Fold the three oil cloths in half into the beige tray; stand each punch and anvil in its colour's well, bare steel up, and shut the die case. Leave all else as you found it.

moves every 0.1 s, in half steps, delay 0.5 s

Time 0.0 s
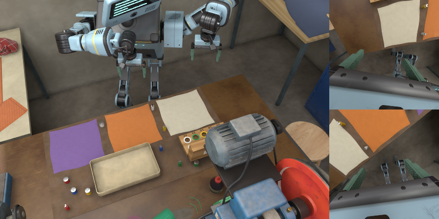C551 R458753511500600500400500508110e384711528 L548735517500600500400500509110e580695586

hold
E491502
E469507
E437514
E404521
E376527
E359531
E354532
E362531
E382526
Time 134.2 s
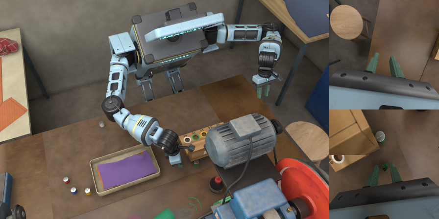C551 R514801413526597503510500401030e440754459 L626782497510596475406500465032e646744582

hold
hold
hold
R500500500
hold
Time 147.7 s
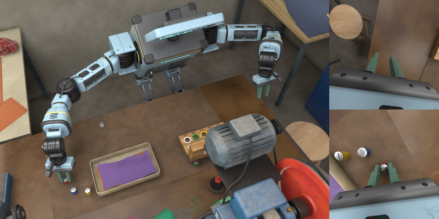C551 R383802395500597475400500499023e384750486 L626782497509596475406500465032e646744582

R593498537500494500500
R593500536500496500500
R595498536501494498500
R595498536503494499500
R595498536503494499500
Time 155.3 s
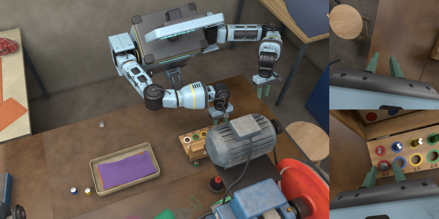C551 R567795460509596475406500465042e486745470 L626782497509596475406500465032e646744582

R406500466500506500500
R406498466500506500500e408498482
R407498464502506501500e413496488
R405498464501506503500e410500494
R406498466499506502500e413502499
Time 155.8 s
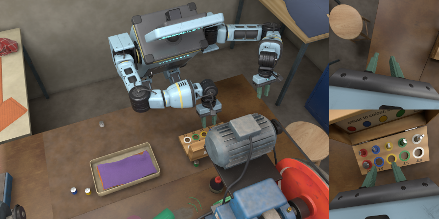C551 R547788455509596475405500469042e467743462 L626782497509596475406500465032e646744582

R406498466500508500500e411500505
R407500464502508501500
R407500463500506500500
R409500459500508500500
R409500457500508500500
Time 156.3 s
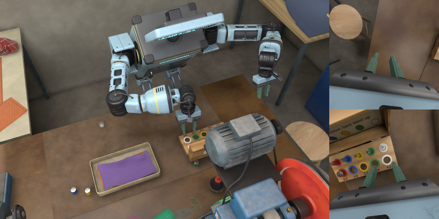C551 R524788447507597475404500473042e447743459 L626782497509596475406500465032e646744582

R412500456499508502500e434500522
R413502454499510502500e432498526
R411500453500510500500e438498528
R411500453500508500500
R411500453500508500500
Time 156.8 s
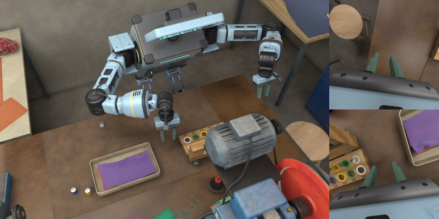C551 R497787436506597475402501481042e419745463 L626782497509596475406500465032e646744582

R413504454500510500500
R411500453500510500500
R411500453500508500500
R411500453500508500500
R413502454499510502500e473496520
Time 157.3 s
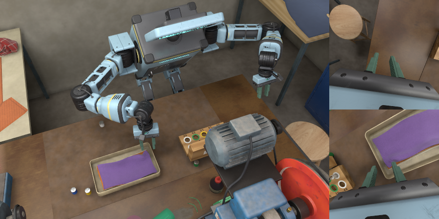C551 R473788424503597474401500489042e403745471 L625782497509596475406500465032e646744582

R412502456499510502500e476492519
R411500453500510500500
R411500453500510500500
R411500453500508500500
R412500456499508502500
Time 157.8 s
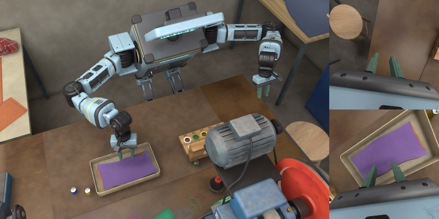C551 R449788411501597474400500497042e393746477 L626782497509596475406500465032e646744582

R412500456497510501500
R413502454498510499500
R411506453500508500500e513494488
R415510455499508502500
R426520457499508502500
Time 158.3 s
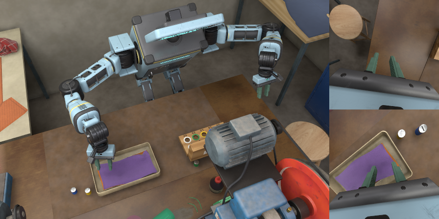C551 R427788400499597475400500505042e390746480 L626782497509596475406500465032e646744582

R439532464499506502500
R456530470498504499500
R469524480
R483512487499502502500
hold
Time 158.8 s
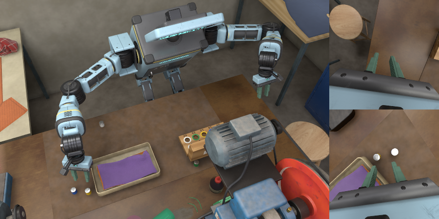C551 R401791387497597475401500514042e394746477 L626782497509596475406500465032e646744582

R500500500
hold
hold
hold
R501506498500500500496
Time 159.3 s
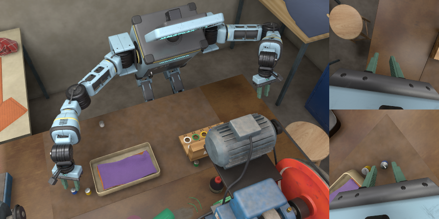C551 R394796382496597475401500516042e399748473 L626782497509596475406500465032e646744582

R501510498
R500516500
R500520500
R500520500
R500518500
R500514500
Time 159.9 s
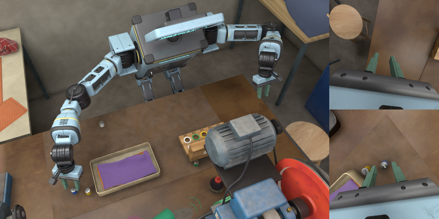C551 R394796383496597475401500516042e398748473 L626782497509596475406500465032e646744582

R500510500
hold
hold
R500500500
hold
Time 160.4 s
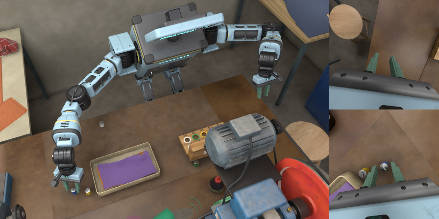C551 R394801382496597475401500516038e398750473 L626782497509596475406500465032e646744582

R500500500500500500462
hold
hold
hold
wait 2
R501476503
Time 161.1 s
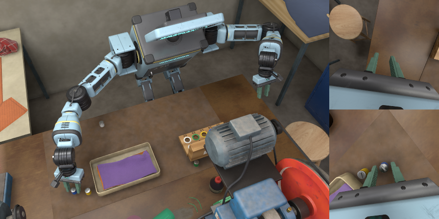C551 R394802382496597474401500516032e398751473 L626782497509596475406500465032e646744582

R504452506
R514430520500496500500
R530428535500492500500e463474529
R556452545500490500500e460478532
R580482550501490498500e469496525
R592498550503490499500e477502521
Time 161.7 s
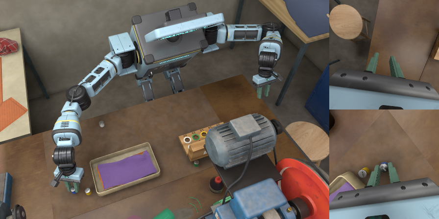C551 R394799383496597474401500516023e398750473 L626782497509596475406500465032e646744582

R592498550501490498500
R592498550500490500500
R592496550500490500500
R592498550503490499500
R592498550501490498500
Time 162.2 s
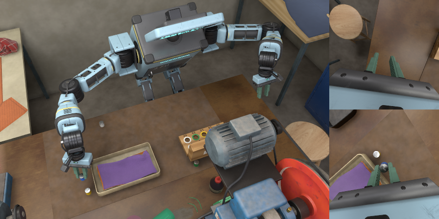C551 R408787393498596474400500509023e390745480 L626782497509596475406500465032e646744582

R592498550501490498500
R590498549500492500500e519492484
R590496549502490501500e522492481
R590496549500490500500e525494480
R590498549501490498500e533498474
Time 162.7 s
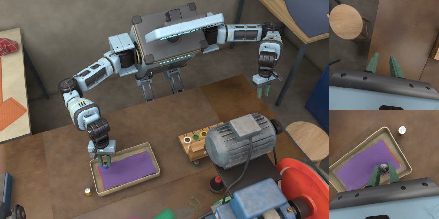C551 R433787406500597474400500500023e388746482 L626782497509596475406500465032e646744582

R593494548501490498500e539492472
R592500552502490501500
R590496549500492500500
R591496547500492500500
R592498546500490500500
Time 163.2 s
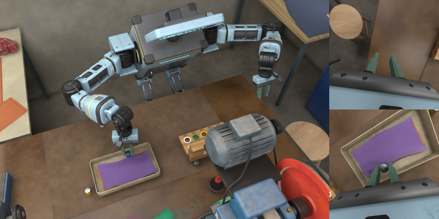C551 R460786421503596474400500490023e395745476 L626782497509596475406500465032e646744582

R593500542500490500500e565492469
R595502538501492498500e571490471
R597502537501492498500
R598502535500492500500
R596502534500492500500
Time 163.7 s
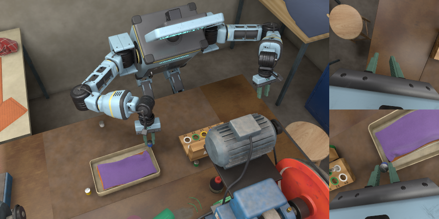C551 R484785434504597474402500482023e409744467 L626782497509596475406500465032e646744582

R596502534500492500500e587496486
R598502535500492500500e589494491
R598500535500492500500e593490497
R597502537500492500500
R596502534499492497500
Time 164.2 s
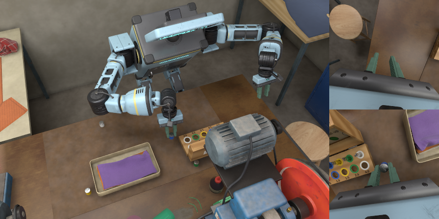C551 R510786443506597475403500474023e431743460 L626782497509596475406500465032e646744582

R597504532499492497500
R594508527500494500500
R585518517e579502522
R570526507
R545532500
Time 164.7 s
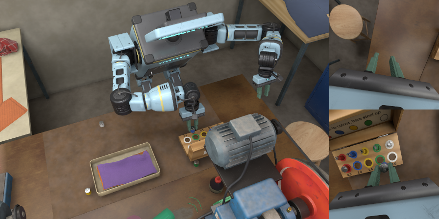C551 R536787453508597476405500467023e456742460 L626782497509596475406500465032e646744582

R521534495
R506522496
hold
hold
hold
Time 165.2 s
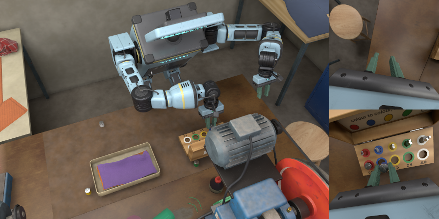C551 R557792456508597476406499465023e476744465 L626782497509596475406500465032e646744582

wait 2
R500502500
R501504498
R501504498
R500504500
R499506502
R500506500
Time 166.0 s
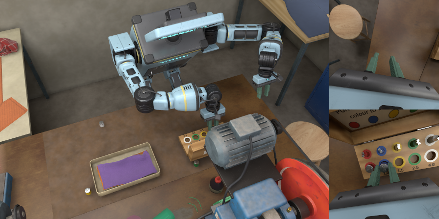C551 R558795456509597476406500465023e476746465 L626782497509596475406500465032e646744582

R500504500
R500504500
hold
hold
hold
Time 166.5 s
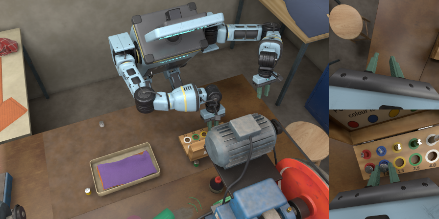C551 R558796456509597476406500465023e476746465 L626782497509596475406500465032e646744582

R500502500
R500506500
R500506500
R500506500
R500506500
R500506500
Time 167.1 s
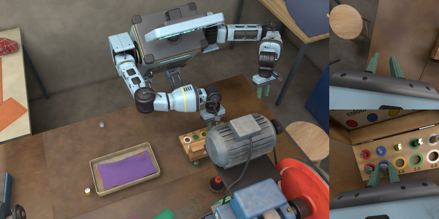C551 R558797456509597476406500465023e476747465 L626782497509596475406500465032e646744582

hold
hold
hold
R500500500500500500510
hold
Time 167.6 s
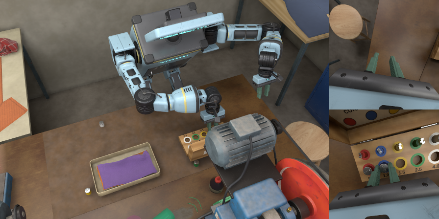C551 R558799456509597476406500465023e476748465 L626782497509596475406500465032e646744582

hold
hold
hold
hold
R496478505
R488456508
